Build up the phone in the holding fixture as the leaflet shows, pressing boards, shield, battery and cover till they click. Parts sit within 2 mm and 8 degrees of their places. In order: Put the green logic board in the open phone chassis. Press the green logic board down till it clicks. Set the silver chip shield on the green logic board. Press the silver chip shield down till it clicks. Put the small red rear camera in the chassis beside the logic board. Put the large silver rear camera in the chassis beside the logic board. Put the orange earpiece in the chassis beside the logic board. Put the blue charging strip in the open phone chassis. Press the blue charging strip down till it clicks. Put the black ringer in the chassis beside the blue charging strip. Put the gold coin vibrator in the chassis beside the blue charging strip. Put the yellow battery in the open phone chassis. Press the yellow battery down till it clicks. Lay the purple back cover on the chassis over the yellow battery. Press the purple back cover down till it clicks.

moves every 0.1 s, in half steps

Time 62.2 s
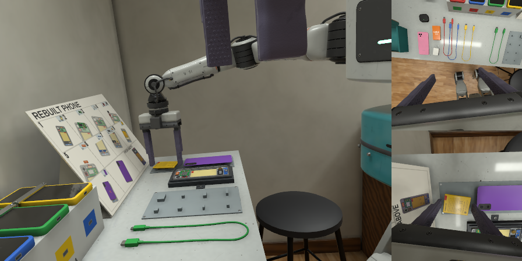C512 R464574476500600500598500478088e538491476 L510499307500600500482500598128e560446253

R500500500500500500500
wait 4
R500500500500500500496
hold
hold
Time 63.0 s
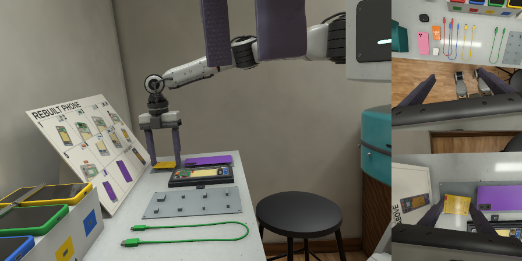C512 R464574476500600500598500478075e538491476 L509499307500600500482500598128e560446253

R500484500
R503468497
R519466479500496500500
R540472461500494500500
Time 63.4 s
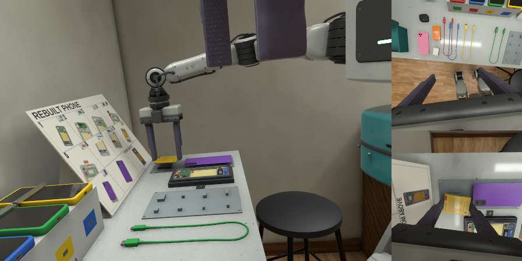C512 R466569474500600500598500479075e540490478 L509499307500600500482500598128e560446253

R559478443500492500500
R573486429499490499500
R578496425499490499500
R578502425499490499500
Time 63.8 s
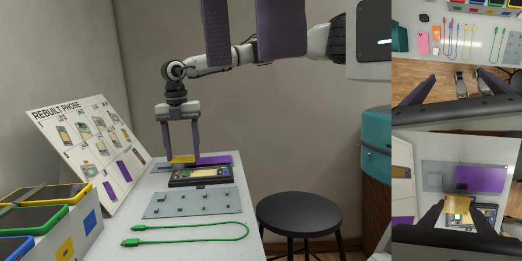C512 R481566460499600501599501486075e552490484 L510499307500600500482500598128e560446253

R569508430499490499500
R559514440499490499500
R543516458497492497500
R527514474499494499500
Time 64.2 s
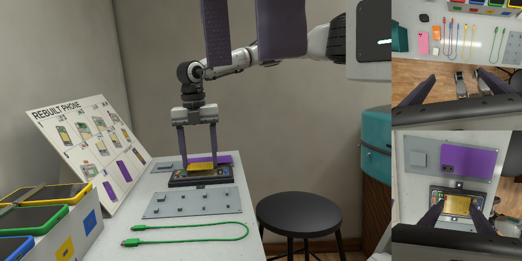C512 R494569447500600500600500494075e557492487 L510499307500600500482500598128e560446253

R513510487499496499500
hold
R500500500
hold
R500500500
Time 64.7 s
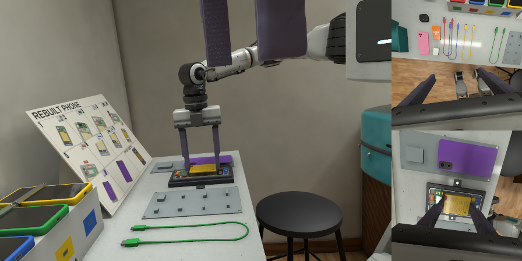C512 R495570446500600500600500495075e558492487 L509499307500600500482500598128e560446253

R500506500
R500512500
R500512500
R500508500500500500510
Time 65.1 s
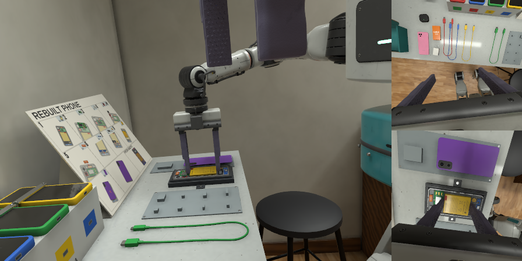C512 R495572446500600500600500495075e557492487 L509499307500600500482500598128e560446253

R500504500500500500504
hold
hold
hold
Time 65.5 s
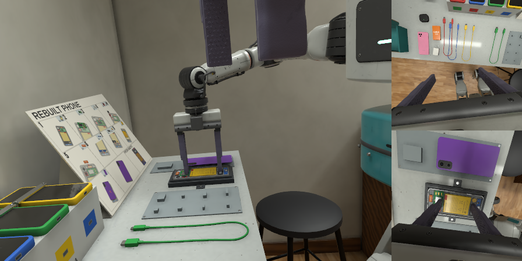C512 R495572446500600500600500495081e557492487 L509499307500600500482500598128e560446253

hold
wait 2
R500494500
R500488500
R500490500
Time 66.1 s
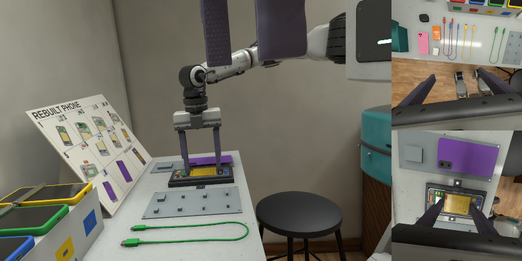C512 R495571446500600500600500495079e557492487 L509499307500600500482500598128e560446253

hold
hold
R500500500500500500460
R500500500500500500460
R500500500500500500460
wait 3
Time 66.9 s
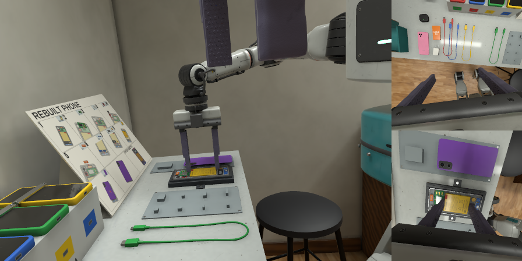C512 R495570446500600500600500495071e557492487 L509499307500600500482500598128e560446253

R500500500500500500460
hold
hold
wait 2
R500506500
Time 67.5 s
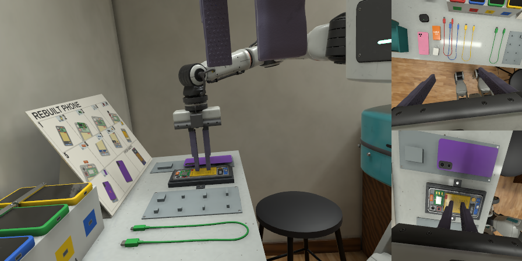C512 R495570446500600500600500495021e557492487 L509499307500600500482500598128e560446253

R500512500
R500516500
R500516500
R501522501
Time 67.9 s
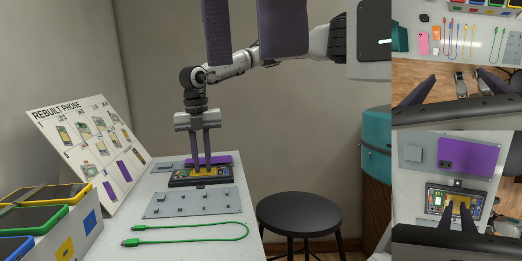C512 R495572446500600500600500495021e557492487 L510499307500600500482500598128e560446253

R501528501
R501528501
hold
hold
R501502501
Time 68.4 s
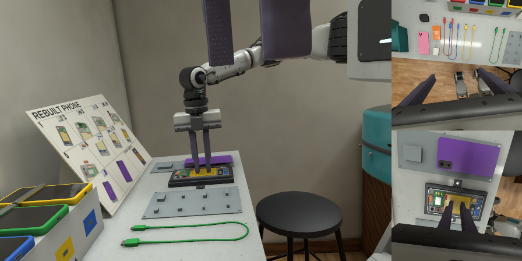C512 R495572446500600500600500495021e557492487 L510499307500600500482500598128e560446253

R501476504500506500540
R502466520500530500540
R506470541500556500540
R507484562500578500540
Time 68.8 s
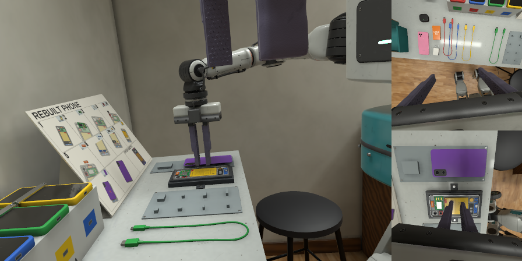C512 R496567449500600500598500479021e561492488 L510499307500600500482500598128e560446253

R509492575500592500540
R511498581500596500540
R510502579501596501528
R509508572503598500500e530514505 Le500502500
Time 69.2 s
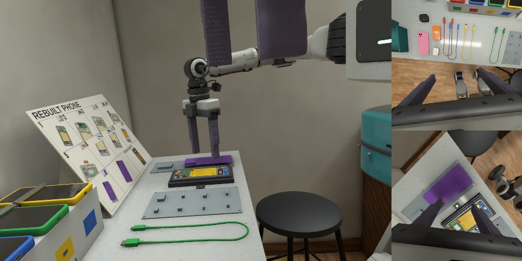C512 R498566465500600499562499421087e570494490 L510499307500600500482500598128e560446253

R507512562501594499500
R503512544500576500500
R504512527500554500500
R501506510501528501500
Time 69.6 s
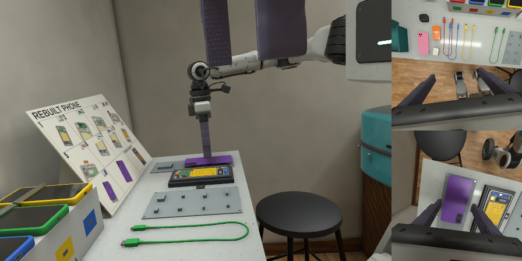C512 R499569478500600499499499400089e573496491 L510499307500600500482500598128e560446253

R500502503
R500500500
hold
R500502500500500500500
R500514500
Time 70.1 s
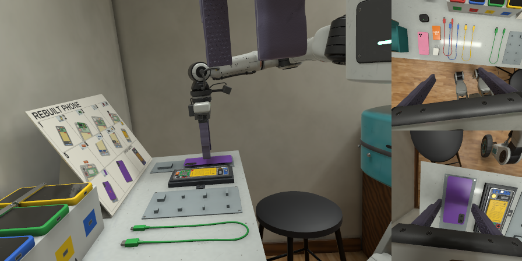C512 R499569478500600500495500400089e573496491 L509499307500600500482500598128e560446253

R500528500
R500526500
R499518501
R499510501
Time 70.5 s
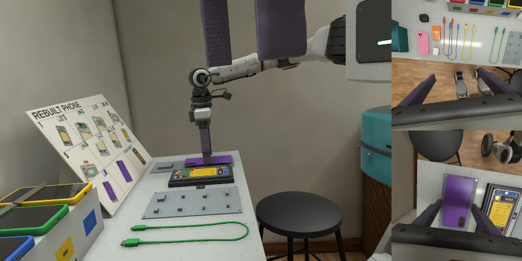C512 R499574478500600500495500400089e573496491 L509499307500600500482500598128e560446253

R500506500
hold
R500502500
R500502500500500500483
